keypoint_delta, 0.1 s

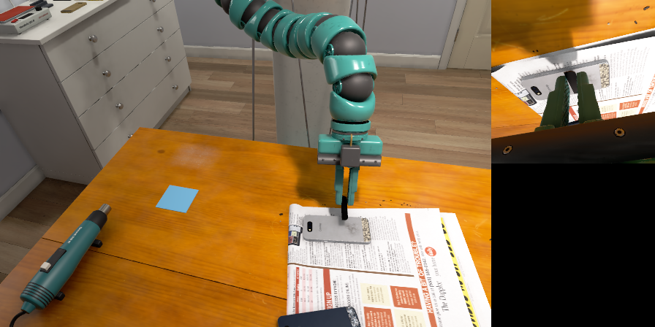R 141 519 469, -7 91 -40, 99 1 -16, 11. Camera 1316, -7 66 75, 100 10 0

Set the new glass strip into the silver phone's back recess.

R501506498507499498498499500
